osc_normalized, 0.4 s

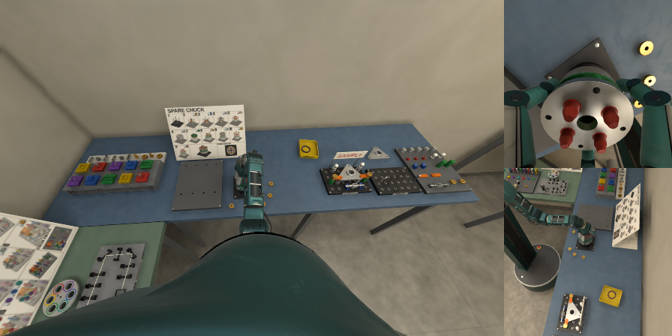R 564 105 77, 0 -1 -100, -78 -63 0, 96, tips 0 -57 152, 48 28 152, -49 28 152. Base. Head 8 54. Camera 105 10 836, 57 8 -81, 14 -99 0

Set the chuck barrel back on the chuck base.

[-0.004, -0.005, -0.044, 0.000, 0.000, 0.000, -0.10, 0.000, 0.000, 0.000, 0.000, 0.000, 0.000, 0.000, 0.000, 0.000, 0.000, 0.000, 0.000, 0.000, 0.000]
